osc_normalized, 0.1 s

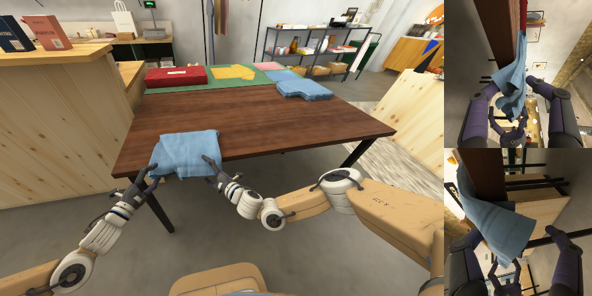R 505 -19 758, 84 51 -20, -23 0 -97, 100, tips 0 -59 146, 0 58 147. L 498 165 804, 89 -46 -4, 4 0 100, 25, tips 0 22 146, 0 -19 146. Base. Camera 115 -14 1249, 71 -13 -69, -18 -98 0

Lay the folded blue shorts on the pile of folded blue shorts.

[0.000, 0.000, 0.000, 0.000, 0.000, 0.000, -0.34, 0.000, 0.000, 0.000, 0.000, 0.000, 0.000, -0.002, 0.002, 0.004, 0.000, 0.000, 0.000, 0.72, 0.000, -0.024, -0.010, 0.000, 0.033, -0.010, 0.000, 0.000, 0.000]
